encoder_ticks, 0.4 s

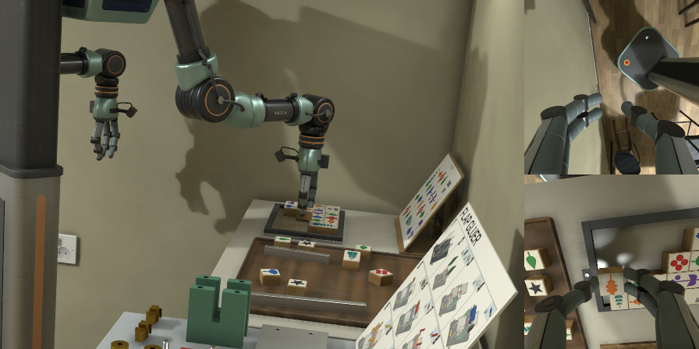R joints 12 4 77 4 -90 -40, 483 -266 71, -1 0 -100, 77 64 -1, 31, tips 0 -25 145, 12 23 146, -12 24 146. L joints -36 -3 129 -3 -93 33, 221 230 118, 0 0 -100, -82 -58 0, 25, tips 0 22 145, 12 -21 146, -12 -21 146. Torso joints 894. Base. Camera -864 -1630 560, 65 73 -21, 76 -64 9
2188,2092,2928,2091,1023,1588,31,0,-25,145,12,23,146,-12,24,146,1633,2008,3518,2013,992,2422,25,0,22,145,12,-21,146,-12,-21,146,894,0,0,2048

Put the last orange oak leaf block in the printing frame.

2253,2025,2816,2027,1076,1590,16,0,-15,142,12,14,144,-12,16,144,1631,2007,3519,2013,993,2422,26,0,23,145,12,-21,146,-12,-21,146,894,0,0,2048
